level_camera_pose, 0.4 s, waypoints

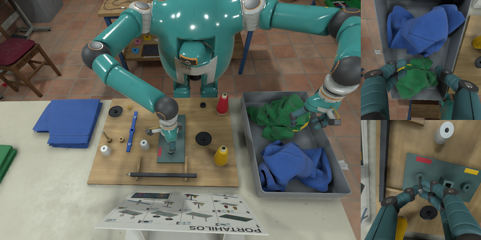R -81 703 365, -5 100 1, -24 -2 97, 0, tips 0 -9 145, 12 8 147, -12 3 145. L 391 584 364, 0 100 0, -100 0 3, 58, tips 0 38 145, 12 -37 147, -12 -37 147. Base. Camera 1622, -5 83 56, 100 6 0
R480676341495600501476498597000t500500500i500500500m500500500 L598646341500600500400500503058t500500500i500500500m500500500 B500500500

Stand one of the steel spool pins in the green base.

R480677341496600501476498597000t500504498i500495498
